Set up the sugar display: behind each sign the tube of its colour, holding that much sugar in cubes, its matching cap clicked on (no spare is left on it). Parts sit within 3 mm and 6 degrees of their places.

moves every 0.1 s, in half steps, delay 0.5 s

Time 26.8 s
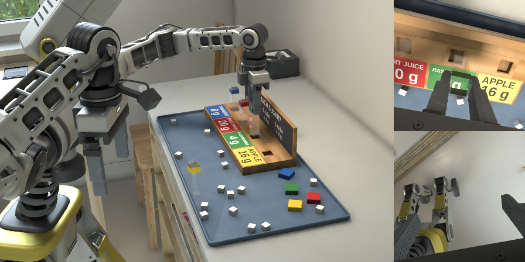C526 R458613443500600500485500401110e412592399 L529663607500600499524499403024e466620641

L500522500
L498524499
L498522499
L500520500
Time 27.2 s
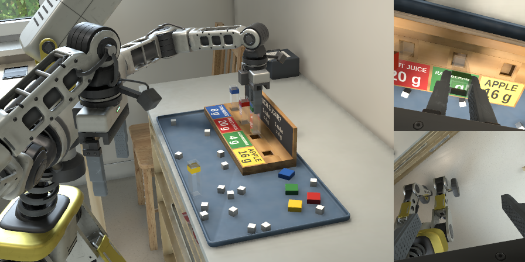C526 R458613443500600500485500401110e412592399 L530664609500600500524500403024e466620641

L500514500
hold
hold
L500502500500500500515
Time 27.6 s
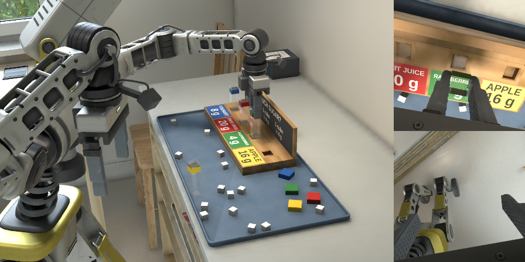C526 R458613443500600500485500401110e412592399 L530668608500600500524500403024e466621641

hold
hold
hold
hold
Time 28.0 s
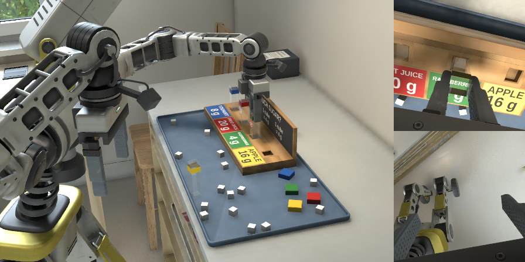C526 R458613443500600500485500401110e412592399 L529670608500600500524500403024e465622641

hold
hold
hold
L501478498
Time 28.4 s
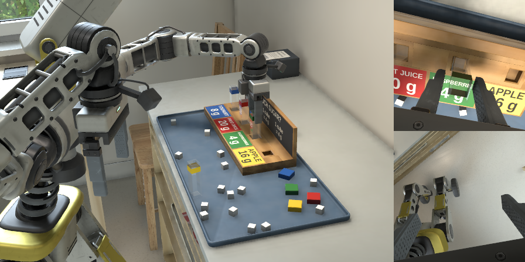C526 R458613443500600500485500401110e412592399 L530670609500600500524500403039e465622641

L499454497
L493432491
L487422479
L476438464
L466464447500496500500
L453490428500492500500
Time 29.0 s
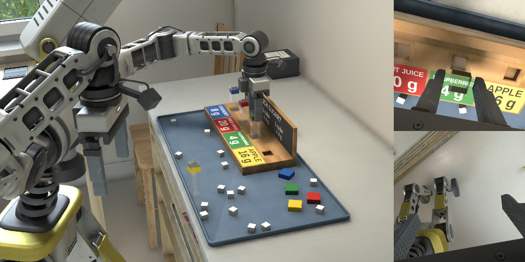C526 R458613443500600500485500401110e412592399 L530667608500600500524500403039e465621641

L443504415499490502500e507496494
L439512409499488502500e512496492
L439514409500488500500
L438516406500488500500
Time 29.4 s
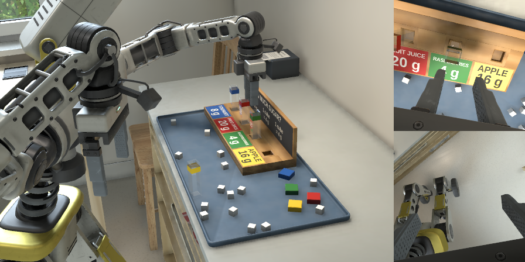C526 R458613443500600500485500401110e412592399 L526654603501600500525500403039e467618640

L438516406499486502500
L438516406499486502500
L439516409499488502500
L439516409500490500500e551494446
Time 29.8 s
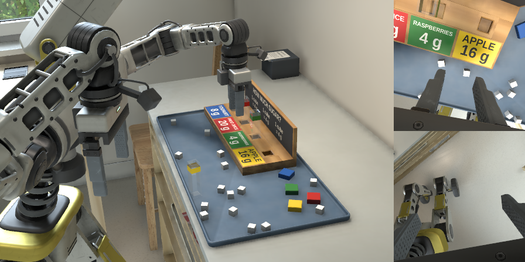C526 R458613443500600500485500401110e412592399 L513654584501600500532500405039e469617639

L442516412500492500500
L451514427
L463514445497498501500
L477516466
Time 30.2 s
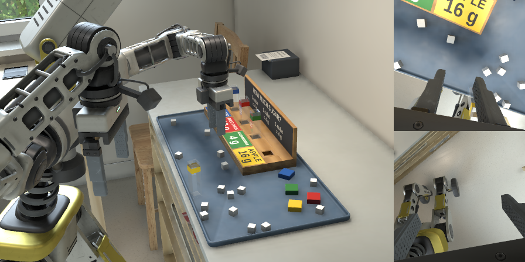C526 R458613443500600500485500401110e412592399 L500658564500600500541500409039e477618632

L491516485
L499512497
L500504500
hold
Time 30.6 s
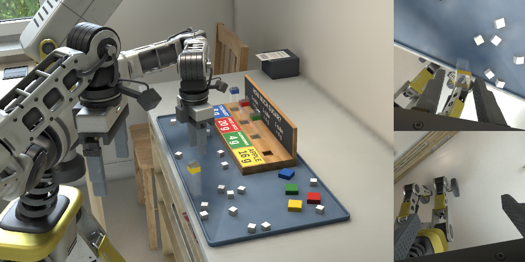C526 R458613443500600500485500401110e412592399 L488661547501600501545500411039e487617619

hold
L500518500
L500538500500498500500
L500546500
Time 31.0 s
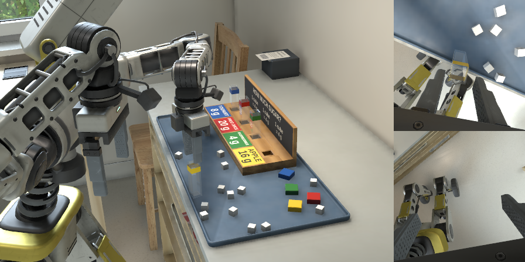C526 R458613443500600500485500401110e412592399 L486664544500600500545500411039e490619615

L500540500
L500524500
hold
hold
L500498500500500500480
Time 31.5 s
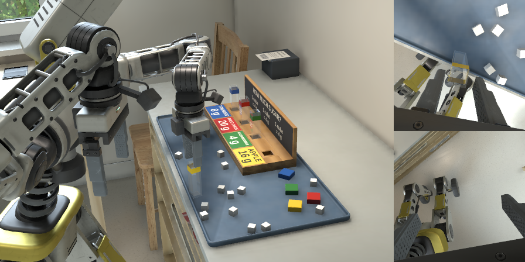C526 R458613443500600500485500401110e412592399 L486668544500600500546500411039e490621616

hold
hold
hold
hold
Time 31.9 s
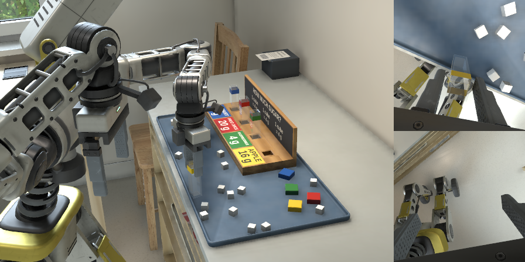C526 R458613443500600500485500401110e412592399 L486673544500600500546500411039e489624616

L500500500500500500494
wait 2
L505484504
L513470510
L536466528
L558472547500504500500
L576476561500508500500
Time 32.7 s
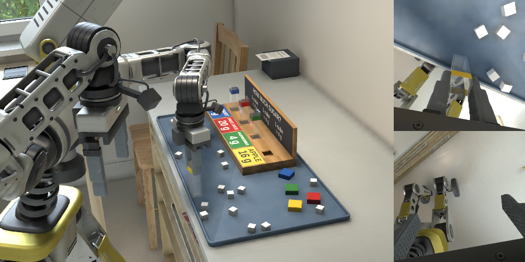C526 R458613443500600500485500401110e412592399 L486673544500600500546500411024e489624616

L583482566500512500500
L587486567501514498500e475492533
L588488570501516498500e476490525
L588492570501516498500
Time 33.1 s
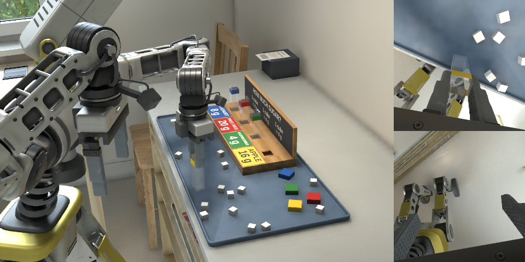C526 R458613443500600500485500401110e412592399 L490668547500600500546500411024e488621619

L588494570500516500500
L587496567502516501500
L578500561501514498500
L560504547501508498500
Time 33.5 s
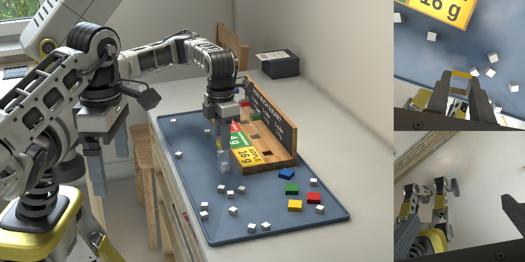C526 R458613443500600500485500401110e412592399 L507664560500600499539499408024e482620627

L542506533501504498500
L522504514
hold
hold
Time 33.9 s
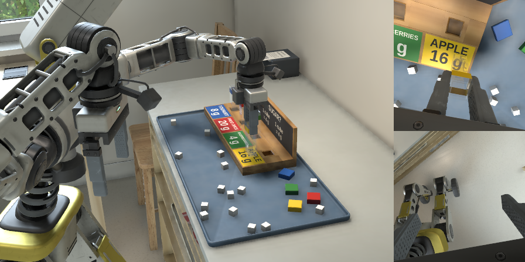C526 R458613443500600500485500401110e412592399 L526662576499600499528500404024e480619629

hold
L500500500
hold
L500508500
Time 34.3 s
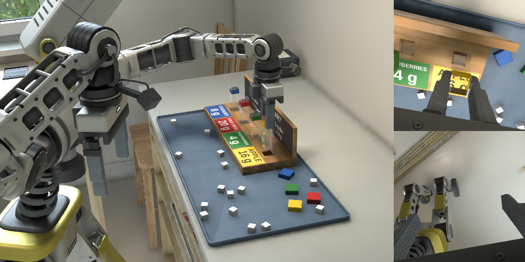C526 R458613443500600500485500401110e412592399 L536663583500600500524500403024e480620628

L501516498
L499520497
L498522499
L500522500
L500522500
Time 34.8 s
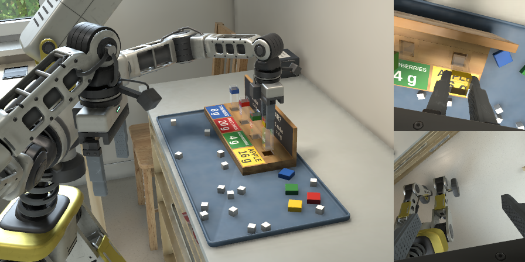C526 R458613443500600500485500401110e412592399 L536663583500600500524500403024e481620628

L500514500
hold
hold
L500502500500500500515
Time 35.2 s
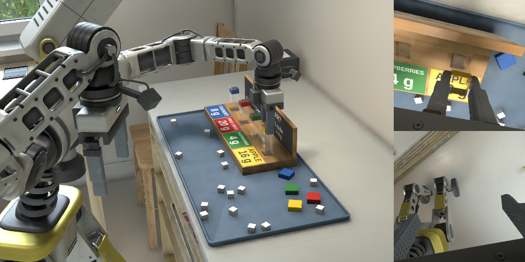C526 R458613443500600500485500401110e412592399 L536668583500600500524500403024e480621628

hold
hold
hold
hold
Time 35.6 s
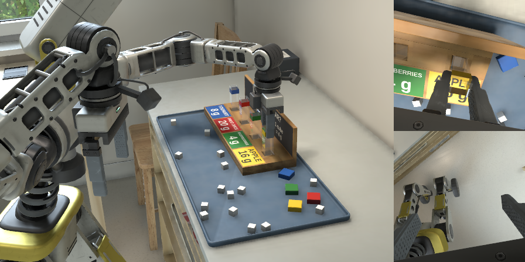C526 R458613443500600500485500401110e412592399 L536670583500600500524500403024e480622628

hold
hold
hold
hold
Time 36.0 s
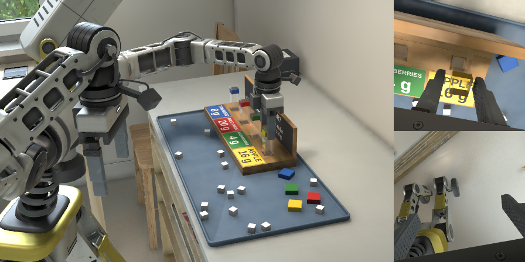C526 R458613443500600500485500401110e412592399 L536670583500600500524500403039e480622628

hold
L500480500
L500456500
Re498500499 L497430503e501468498
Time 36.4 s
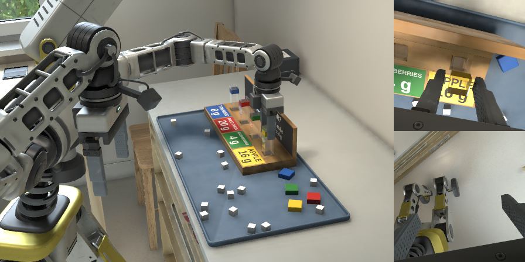C526 R458613443500600500485500401110e412592399 L536670583500600500524500403039e480622628

L492416508500500500493
L483422519
L475444528500502500500
L460480542500506500500
